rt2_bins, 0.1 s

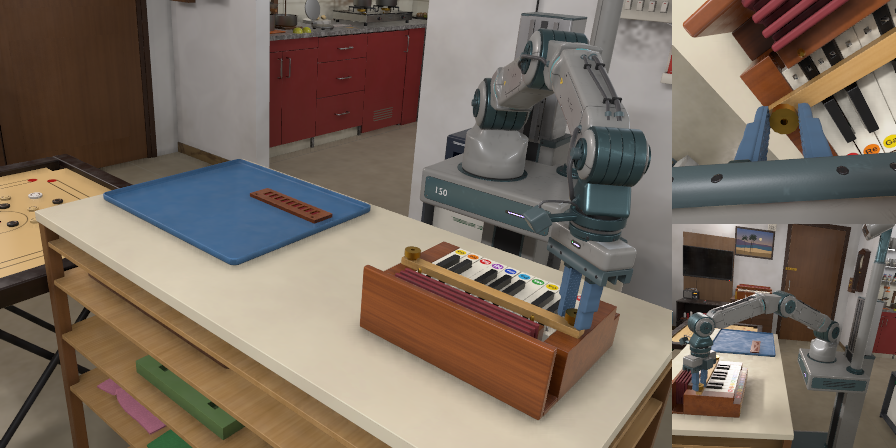R 615 426 115, 1 0 -100, -51 -86 -1, 26. Base. Camera 1399 658 551, -70 -60 -39, -66 75 4

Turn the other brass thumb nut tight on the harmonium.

0 128 128 128 129 129 92 202 128 128 128
